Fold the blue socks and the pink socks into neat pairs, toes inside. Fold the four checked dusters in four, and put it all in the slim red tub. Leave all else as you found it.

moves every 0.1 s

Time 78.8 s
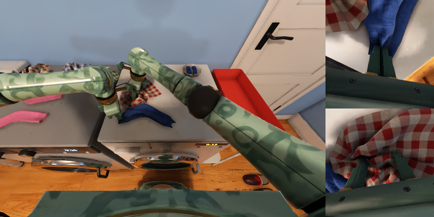C554 R461610352472596504512499599050e527558298 L448608317500600500539500408003e384543287 E500554

R500501499499500500490
R500501499499500500490
R500501499499500500497
hold
hold
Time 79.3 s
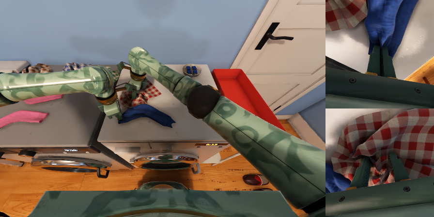C554 R461610352472596503512500599038e527558298 L449608317500600500539500408003e384543287 E500554

R500501499500500500490
R500501499500500500490
R500501499500500500497
hold
hold
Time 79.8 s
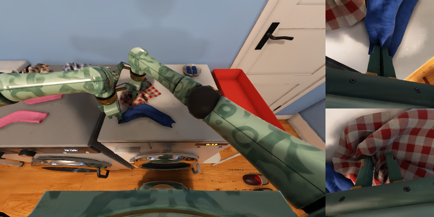C554 R461610352472596504512499599025e527558298 L449608317500600500539500408003e384543287 E500554

R501501499499500500490
R501502499499500500490
R500502500500500500497
hold
hold
hold
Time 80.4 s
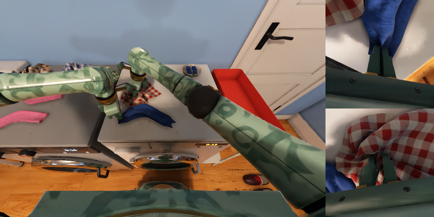C554 R461610352472596504511499599014e527558298 L448608317500600500539500408003e384543287 E500554

R500502499499501500493
R500502499499501500493
R500502499500500500495
R500502499500500500495
hold
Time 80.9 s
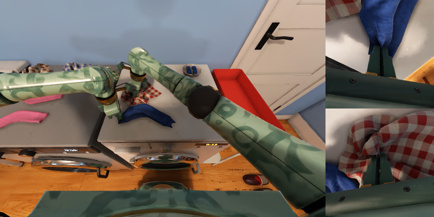C554 R461610352472596504512500599004e527558298 L448608317500600500539500408003e384543287 E500554

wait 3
R502499500
R504495500
R505490500 L500501500
R506487500 L500501499
R506486500 L500501499
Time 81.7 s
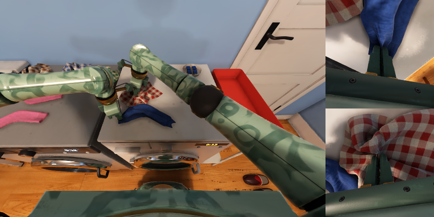C554 R463608352472596504512500599004e530558299 L448609317500600500539500408003e384543287 E500554

R507486500 L500502499
R509487501
R510489500
R511491501
R512492501
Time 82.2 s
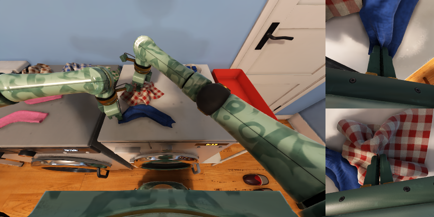C554 R468601353472596504512500599004e535559301 L448609317500600500539500408003e384543287 E500554

R513492501e513497506
R513492501e513497505
R512492501e510499504
R510493501
R507495501
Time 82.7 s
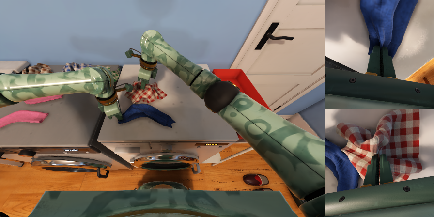C554 R474597354472596503512500599004e541558303 L449609317500600500539500408003e384543287 E500554

R504497500
R502498500500500499500
hold
hold
R501500500
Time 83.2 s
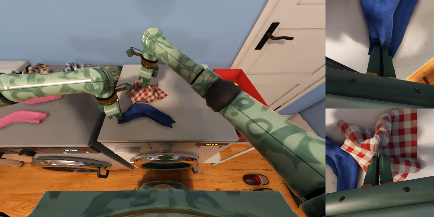C554 R475597354473596503512500599004e542558304 L449609317500600500539500408003e384543287 E500554

hold
hold
hold
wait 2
R504498503
R507496505
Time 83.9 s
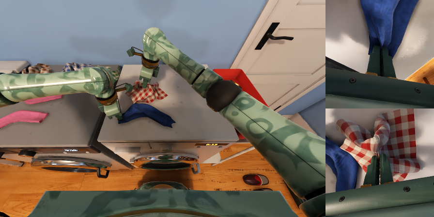C554 R476596355473596503512500599004e542558304 L449609317500600500539500408003e384543287 E500554

hold
R502499501
hold
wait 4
R504497503
R507496505
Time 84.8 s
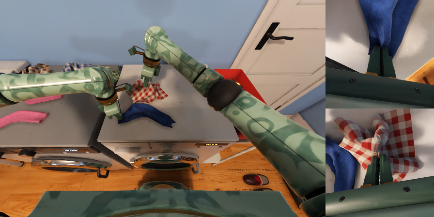C554 R477596356473596503512500599004e543557304 L449609317500600500539500408003e384543287 E500554

R506497504
hold
hold
hold
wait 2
R505498503
